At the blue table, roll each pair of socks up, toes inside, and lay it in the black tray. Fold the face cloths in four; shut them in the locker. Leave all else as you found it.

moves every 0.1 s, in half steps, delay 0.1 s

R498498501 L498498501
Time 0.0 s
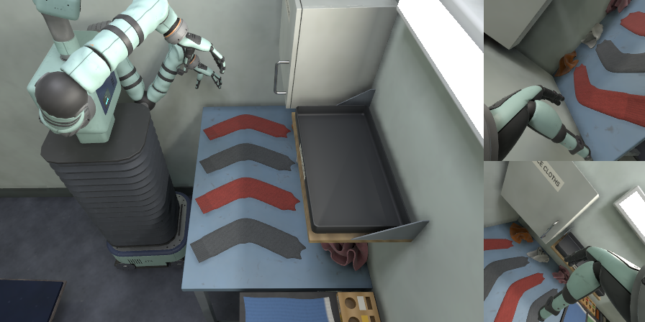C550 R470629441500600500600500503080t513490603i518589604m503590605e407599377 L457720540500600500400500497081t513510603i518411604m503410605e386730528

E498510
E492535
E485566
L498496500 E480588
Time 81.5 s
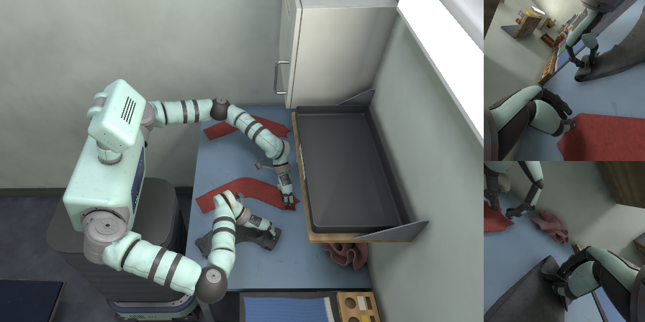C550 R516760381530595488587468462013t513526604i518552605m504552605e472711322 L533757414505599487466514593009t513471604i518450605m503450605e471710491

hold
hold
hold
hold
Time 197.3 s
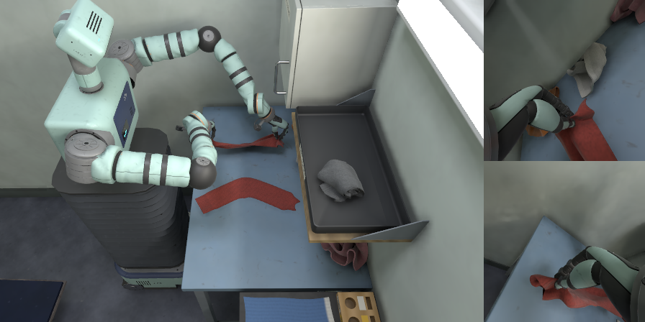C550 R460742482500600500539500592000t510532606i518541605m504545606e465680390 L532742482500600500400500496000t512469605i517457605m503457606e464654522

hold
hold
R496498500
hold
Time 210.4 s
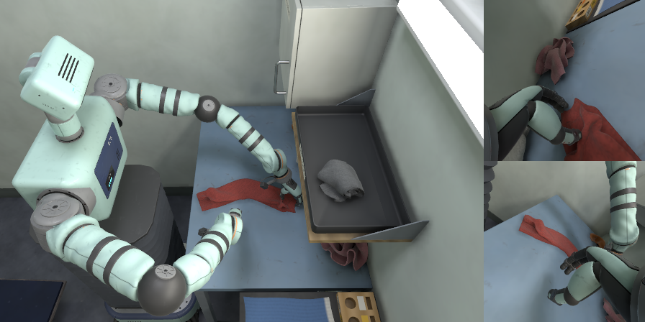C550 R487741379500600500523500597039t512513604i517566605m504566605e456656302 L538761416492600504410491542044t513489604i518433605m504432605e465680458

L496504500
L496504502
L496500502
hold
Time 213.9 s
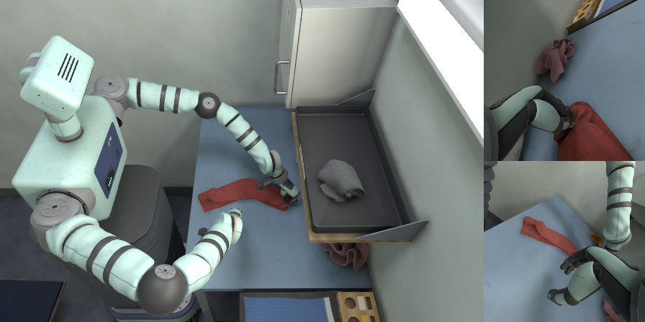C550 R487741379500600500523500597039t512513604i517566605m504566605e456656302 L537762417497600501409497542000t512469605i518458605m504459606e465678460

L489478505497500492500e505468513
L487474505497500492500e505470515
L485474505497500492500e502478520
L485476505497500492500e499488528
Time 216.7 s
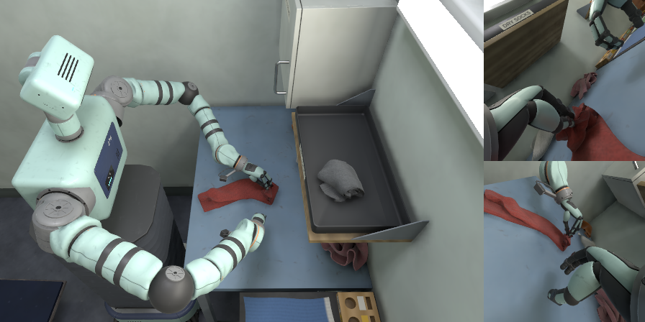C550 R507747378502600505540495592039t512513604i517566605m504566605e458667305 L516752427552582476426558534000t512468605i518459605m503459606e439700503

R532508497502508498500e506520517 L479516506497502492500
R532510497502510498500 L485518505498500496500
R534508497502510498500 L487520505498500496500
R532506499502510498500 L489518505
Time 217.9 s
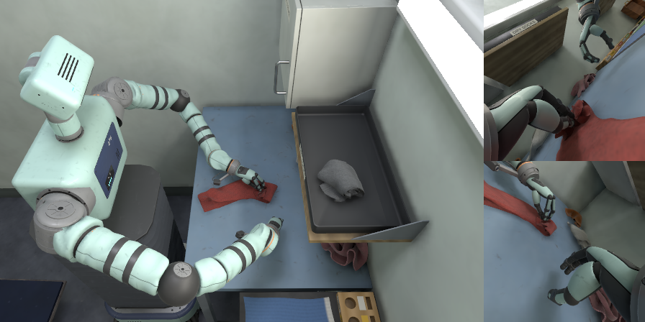C550 R519751378504600507550492586039t512513604i517566605m504566605e460674310 L511759429558577473431564533000t511468605i518460605m503458606e430709504

hold
hold
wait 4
L496498500502500504500t506463478
L496498502505500511500t504474488i498512494m500505496
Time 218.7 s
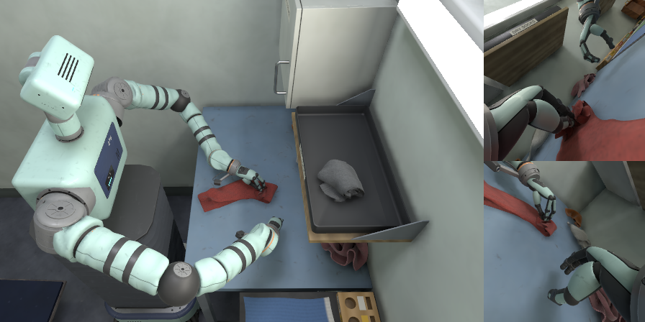C550 R519751378504600507550492586039t512513604i517566605m504566605e460674310 L511759429558577473431564533000t511468605i518460605m503458606e430709504

L496498502507500513500t502503499i500486502m500484500
L496498502507500513500t501527500i501471501m500471500
L496500504507500515500t501533500i499468500m501473500
L496500504507500515500t500529500
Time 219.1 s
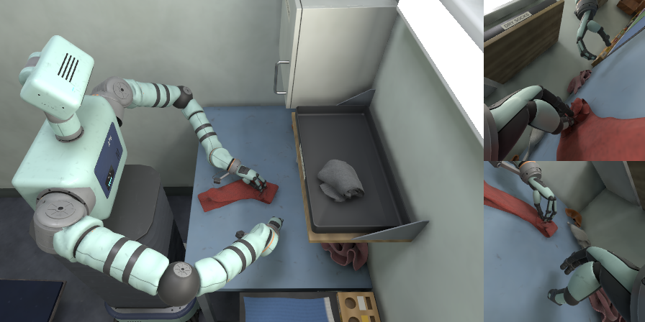C550 R519751378504600507550492586039t512513604i517566605m504566605e460674310 L510759430551582476425557535010t512470604i519450606m503446606e433705505

L496498504507500513500t500514499i499487499m501489499
L496502504507500513500t500511499m500494499
L496504504507500515500t500511499
L496504504507500515500t500512499
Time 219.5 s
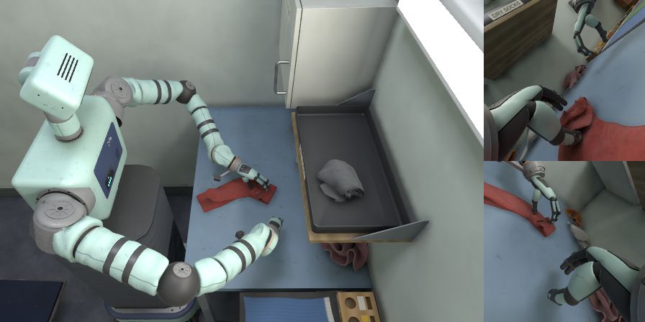C550 R519751377504600507550492586039t512513604i517566605m504566605e460674310 L509759430543588480420547538054t513491604i518425606m504426605e438699505

R498496500 L494502503507500515500t500512499
L492502503507500515500t500512499e527466493
L492502503506500517500e527464491
L492502503508500517500
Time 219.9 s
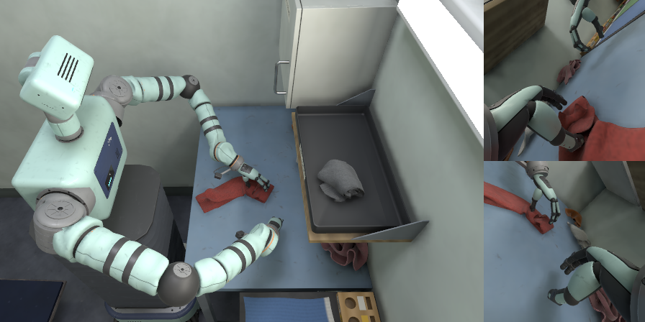C550 R519751377504600507550492586039t512513604i517566605m504566605e460674310 L508760431532593485415536540060t513497604i518424606m503424605e443692505

L494500503508500517500
L494498501508500517500
L494498501508500517500t500501500
L492496503507500515500t500499500
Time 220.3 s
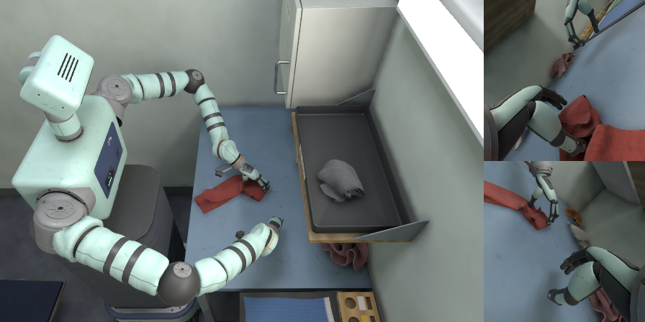C550 R519751377504600507550492586039t512513604i517566605m504566605e460674310 L507760432520598491412522541067t513504603i518424606m503424605e448685503

L492496501507500515500t500496501
L494494501508500517500t500494501
L502482498510500519500
L509472495510500519500
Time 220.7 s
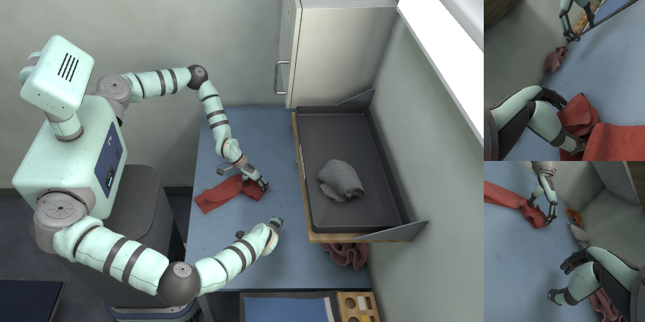C550 R519751377504600507550492586039t512513604i517566605m504566605e460674310 L505760433508600496410509542064t512501604i518424606m503424605e452678500

L511468493510500519500t500498500
L511466493510500519500
L509466493508500519500e527438454
L511468495508500521500e523442452
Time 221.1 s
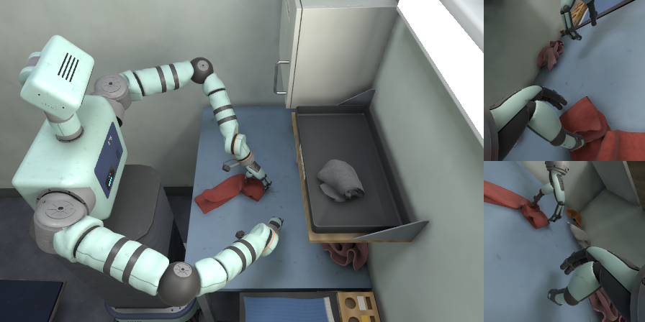C550 R519751377504600507550492586039t512513604i517566605m504566605e460674310 L507755432493600504410492542061t513497604i518424606m503424605e458666493

L517478492510500519500e521466448
L523490488510500519500
L525496486510500519500
L526496484508500519500
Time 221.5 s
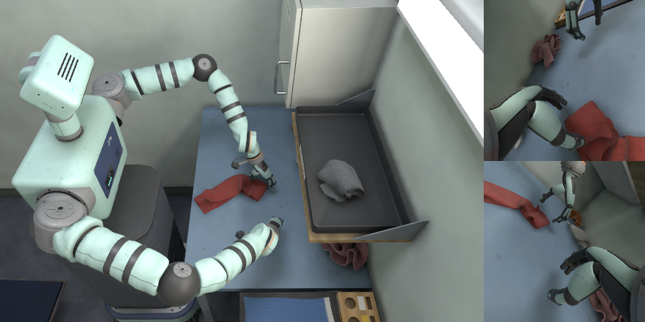C550 R519751377504600507550492586039t512513604i517566605m504566605e460674310 L511750430479597510412476541060t513497604i518424606m503424605e463657482

L525496486508500519500
L525496486508500517500
L523498486508498517500
L521498488508498517500
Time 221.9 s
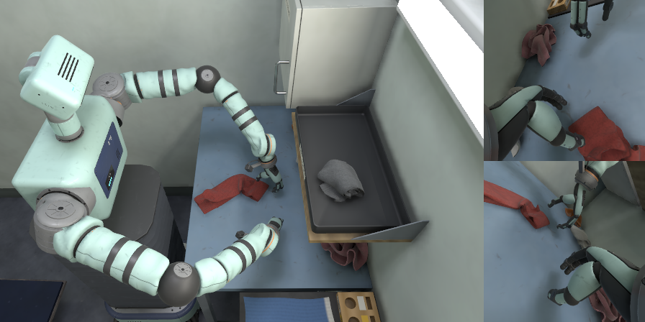C550 R519751377504600507550492586039t512513604i517566605m504566605e460674310 L517750427465592517417461539060t513497604i518424606m503424605e465663472

L511498493
hold
hold
L498496502500500500500
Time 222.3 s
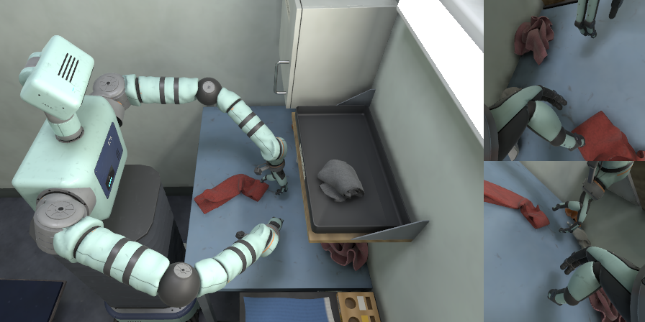C550 R519751377504600507550492586039t512513604i517566605m504566605e460674310 L520750426457588520420453537060t513497604i518424606m503424605e466667465

hold
hold
hold
L496496502
L492500503502502500500
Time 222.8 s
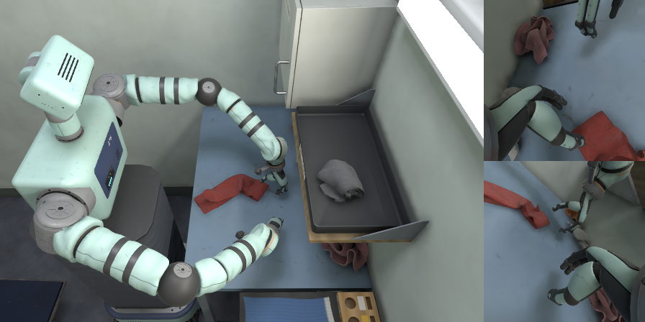C550 R519751377504600507550492586039t512513604i517566605m504566605e460674310 L520750426457588520420453537060t513497604i518424606m503424605e466668465

L481506506504506504500
L475510508503508508500
L475512508503510508500
L475512510505510509500
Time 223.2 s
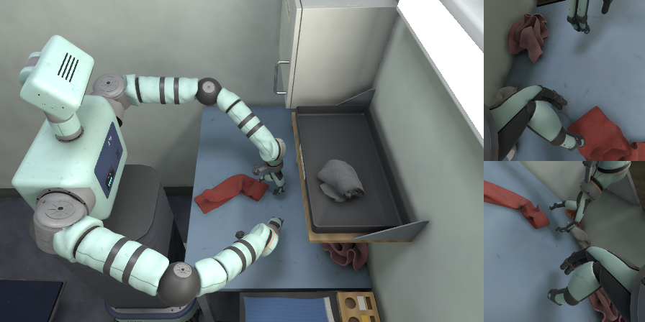C550 R519751377504600507550492586039t512513604i517566605m504566605e460674310 L517752427455586523423450539060t513497604i518424606m503424605e466668466

L475512510505510509500
L479510508
L483508504498502498500
L487508505496502496500
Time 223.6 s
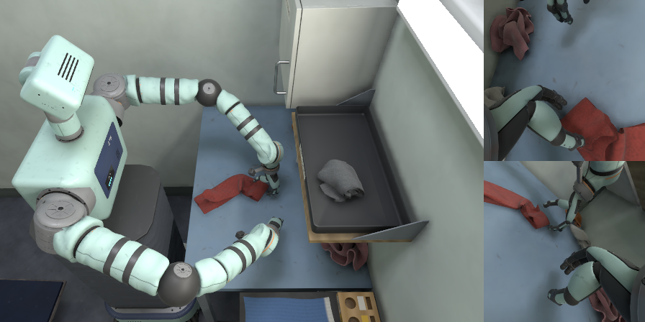C550 R519751377504600507550492586039t512513604i517566605m504566605e460674310 L513755429452583528429445543060t513497604i518424606m503424605e466670467

L491506505496500496500
L491506505496500496500
L489508505496500496500
L492506503498500496500
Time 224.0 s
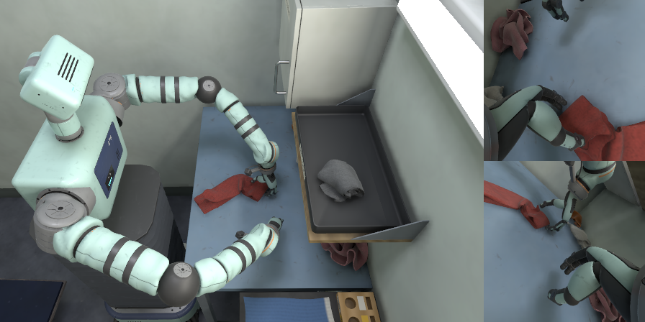C550 R519751377504600507550492586039t512513604i517566605m504566605e460674310 L511757430456586527427448545060t513497604i518424606m503424605e465670470

hold
hold
hold
L496498502t500495500i500504500m500505500
L496500502498500498500
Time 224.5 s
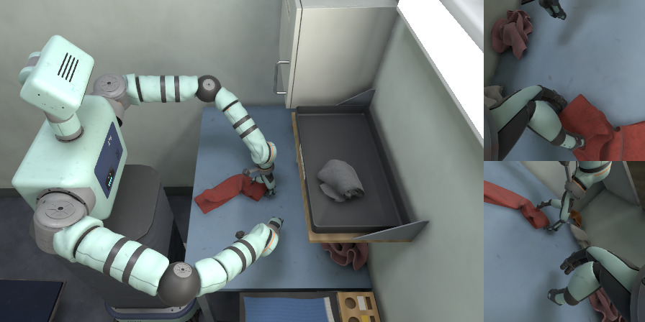C550 R519751377504600507550492586039t512513604i517566605m504566605e460674310 L510759430457586526426450545060t513497604i518424606m503424605e465670471

L496500502t500495500m500505500
L496500504t500495500i500504500m500505500
L496500504500500498500t500495500i500504500m500505500
L496500502t500495500i500504500m500505500
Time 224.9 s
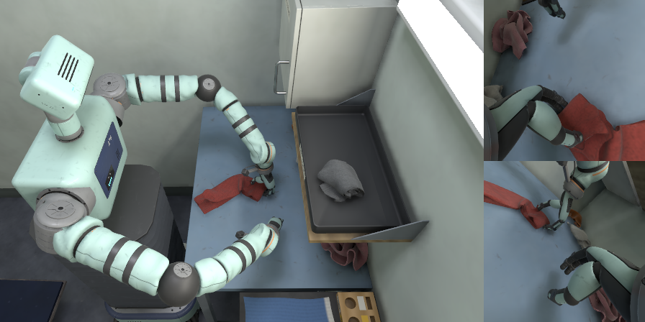C550 R519751377504600507550492586039t512513604i517566605m504566605e460674310 L510759430458587525426451545049t513491604i518429606m503431605e465670472

L496500502498500498500t500496500i500504500m500505500
L494500501t500496500i500505500m500505500e502498498
L494500501498500498500t500496500i500505500m500505500
L496500502t500496500i500505500m500505500
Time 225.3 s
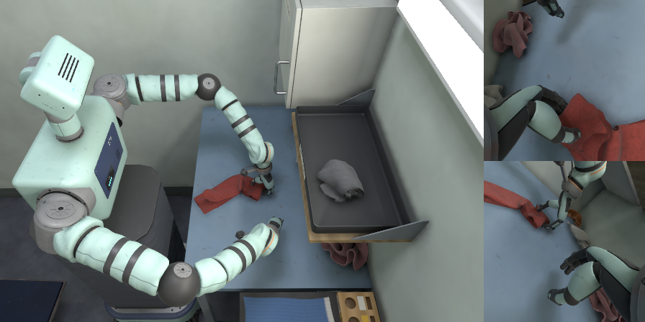C550 R519751377504600507550492586039t512513604i517566605m504566605e460674310 L509760430459588525425452546038t513486604i518434606m503437605e465669473

L498498502t500496500i500506500m500505500
L498500502500500498500t500496500i500506500m500505500
Lt500496500i500506500m500505500
L496498500498498498500t500496500i500506500m500505500
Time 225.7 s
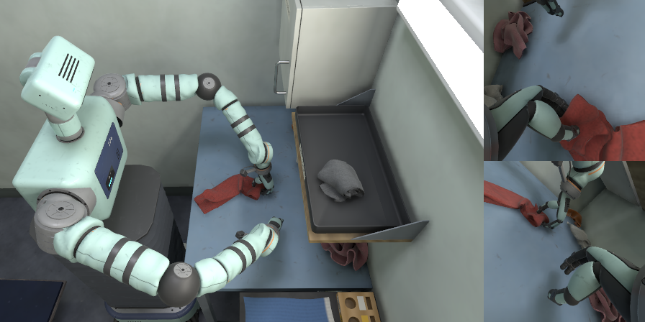C550 R519751377504600507550492586039t512513604i517566605m504566605e460674310 L509761431460589524424453546028t513482604i518441606m503443605e465669473

Lt500496500i500506500m500505500
L498498500t500496500i500507500m500505500
Lt500496500i500507500m500505500
L498498500498502498500t500495500i500507499m500505500
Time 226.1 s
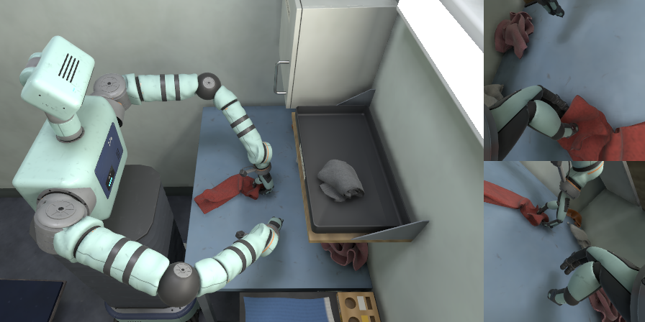C550 R519751377504600507550492586039t512513604i517566605m504566605e460674310 L509761431461589523424454546017t513478605i518448606m503448605e465669473

L498500502t500495500i500507499m500505500
Lt500495500i500507500m500505500
L498498500500498498500t500494500m500505500
Lt499494500i500506499m500506500
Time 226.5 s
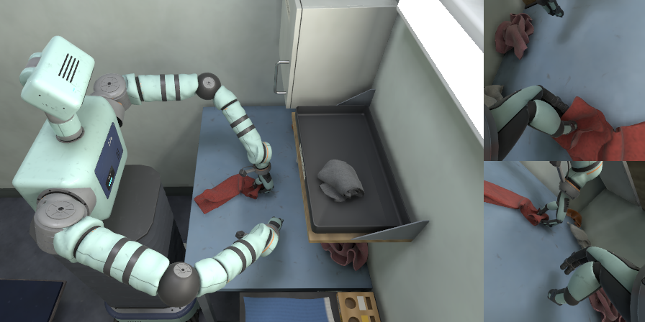C550 R519751377504600507550492586039t512513604i517566605m504566605e460674310 L509762431462590523423455546008t513474605i518455606m503453606e465669474

L496498500t499492499i500507498m500506499
Lt500496499m500507499
Lt500487496i499507497m500505497
Lt502472490i497516493m501509495
Lt504460480i496523487m501512492
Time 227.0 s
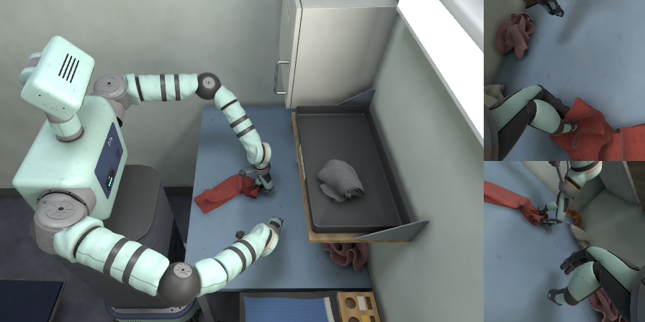C550 R519751377504600507550492586039t512513604i517566605m504566605e460674310 L509762431462590523423456546004t513474606i518457606m503458606e465669474

Lt505459477i496526485m502513492
Lm501514492
hold
Li496527484
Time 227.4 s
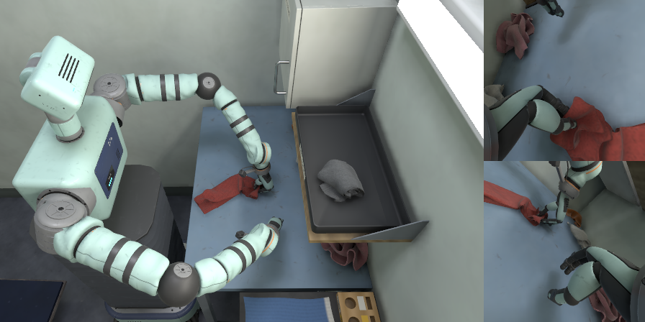C550 R519751377504600507550492586039t512513604i517566605m504566605e460674310 L509762431462590523423456546001t514471605i518457606m503458606e465669474

L496498502t504460477
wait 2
L500492498495498491500
L504486498490496481500
L504484498488494479500
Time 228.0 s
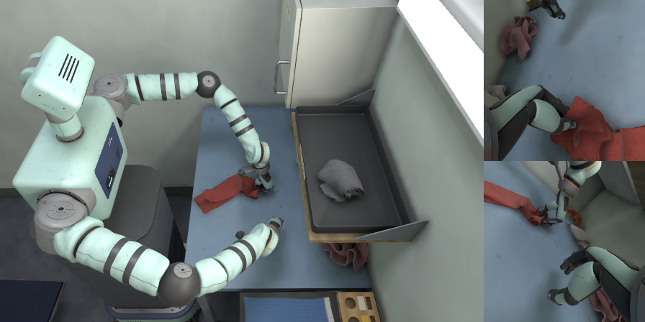C550 R519751377504600507550492586039t512513604i517566605m504566605e460674310 L510761430466592520421461546001t514471605i518457606m503458606e465668475

L502486496488494479500
L504484496488494479500
L502484496488494479500
L502486498488496479500
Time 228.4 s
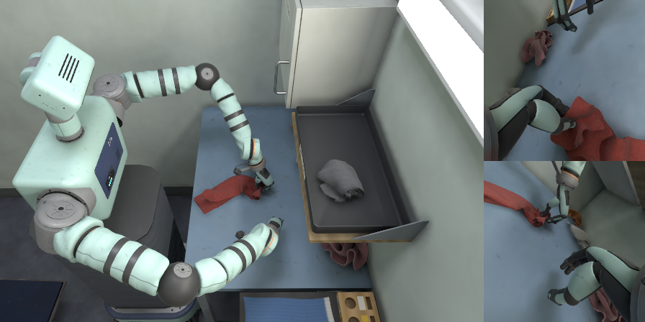C550 R519751377504600507550492586039t512513604i517566605m504566605e460674310 L512758429481598510413479545001t514471605i518456606m503458606e464663479

L500486498490496479500
L498488498490494479500
L494490501490494477500
L494490503490494477500
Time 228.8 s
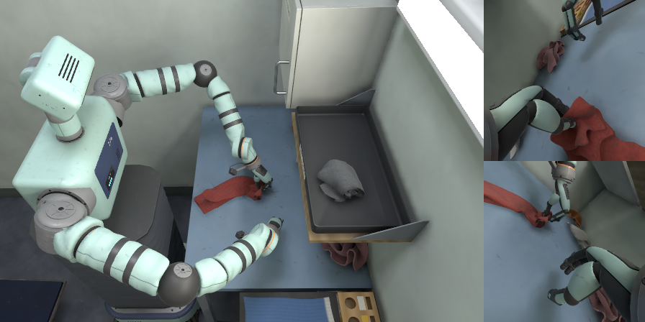C550 R519751377504600507550492586039t512513604i517566605m504566605e460674310 L513756428497600502410496543001t514471605i518456606m503458606e461665486

L494490503488494475500
L494490503490494475500
L492492503490494477500m502514491
L492492501490494477500
